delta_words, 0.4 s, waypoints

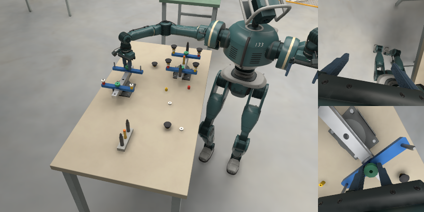R -201 950 1430, 0 100 1, -78 0 63, 32. L 678 722 1010, 0 100 0, -87 0 49, 110. Base. Camera 1065, 0 67 74, 100 -1 0

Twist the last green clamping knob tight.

R left 1 up 1 cw 1 close 31 L right 0
